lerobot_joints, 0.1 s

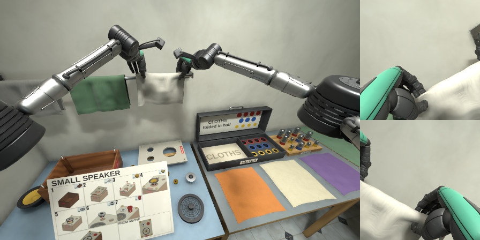R joints 100 32 -88 66 59 -34 49, 737 -114 536, 51 28 -81, 84 5 55, 20, tips 15 29 125, 21 64 126, 4 64 126, -13 64 123, -27 59 109. L joints 93 12 -65 55 38 -63 47, 727 50 547, 42 -7 -91, -91 -5 -42, 10, tips 15 -34 124, 21 -58 126, 4 -59 125, -13 -58 122, -28 -55 109. Torso joints 391. Base. Head -9 32. Camera 91 -14 692, 84 -13 -53, -16 -99 0
{"right_j1.pos": 99.6, "right_j2.pos": 31.6, "right_j3.pos": -87.7, "right_j4.pos": 66.3, "right_j5.pos": 59.5, "right_j6.pos": -34.3, "right_j7.pos": 48.9, "right_grip.pos": 20, "right_thumb_x.pos": 14.8, "right_thumb_y.pos": 29.5, "right_thumb_z.pos": 125.1, "right_index_x.pos": 20.7, "right_index_y.pos": 63.9, "right_index_z.pos": 126.1, "right_middle_x.pos": 3.5, "right_middle_y.pos": 64.2, "right_middle_z.pos": 126.4, "right_ring_x.pos": -13.1, "right_ring_y.pos": 63.8, "right_ring_z.pos": 122.8, "right_little_x.pos": -27.4, "right_little_y.pos": 58.7, "right_little_z.pos": 109.4, "left_j1.pos": 93.1, "left_j2.pos": 11.5, "left_j3.pos": -64.8, "left_j4.pos": 54.7, "left_j5.pos": 37.6, "left_j6.pos": -63.1, "left_j7.pos": 46.7, "left_grip.pos": 10, "left_thumb_x.pos": 14.9, "left_thumb_y.pos": -33.7, "left_thumb_z.pos": 124.2, "left_index_x.pos": 20.9, "left_index_y.pos": -57.6, "left_index_z.pos": 125.7, "left_middle_x.pos": 3.7, "left_middle_y.pos": -59.4, "left_middle_z.pos": 124.8, "left_ring_x.pos": -13.0, "left_ring_y.pos": -57.9, "left_ring_z.pos": 121.9, "left_little_x.pos": -27.9, "left_little_y.pos": -55.1, "left_little_z.pos": 109.3, "t1.pos": 390.9, "forward.pos": 0.0, "left.pos": 0.0, "turn_left.pos": 0.0, "pan.pos": -9.0, "tilt.pos": 31.6}

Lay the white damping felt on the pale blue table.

{"right_j1.pos": 99.8, "right_j2.pos": 32.1, "right_j3.pos": -87.5, "right_j4.pos": 67.3, "right_j5.pos": 59.0, "right_j6.pos": -34.9, "right_j7.pos": 49.8, "right_grip.pos": 5, "right_thumb_x.pos": 15.9, "right_thumb_y.pos": 41.5, "right_thumb_z.pos": 122.1, "right_index_x.pos": 20.4, "right_index_y.pos": 57.3, "right_index_z.pos": 124.2, "right_middle_x.pos": 3.9, "right_middle_y.pos": 59.4, "right_middle_z.pos": 124.6, "right_ring_x.pos": -12.2, "right_ring_y.pos": 59.7, "right_ring_z.pos": 120.8, "right_little_x.pos": -27.9, "right_little_y.pos": 57.1, "right_little_z.pos": 109.4, "left_j1.pos": 92.9, "left_j2.pos": 11.7, "left_j3.pos": -64.8, "left_j4.pos": 55.2, "left_j5.pos": 37.5, "left_j6.pos": -63.4, "left_j7.pos": 47.1, "left_grip.pos": 0, "left_thumb_x.pos": 15.9, "left_thumb_y.pos": -45.8, "left_thumb_z.pos": 120.4, "left_index_x.pos": 20.5, "left_index_y.pos": -50.6, "left_index_z.pos": 123.5, "left_middle_x.pos": 3.9, "left_middle_y.pos": -56.6, "left_middle_z.pos": 123.7, "left_ring_x.pos": -12.1, "left_ring_y.pos": -56.0, "left_ring_z.pos": 121.6, "left_little_x.pos": -27.9, "left_little_y.pos": -55.2, "left_little_z.pos": 109.3, "t1.pos": 390.9, "forward.pos": -0.1, "left.pos": 0.2, "turn_left.pos": 0.0, "pan.pos": -9.0, "tilt.pos": 31.6}
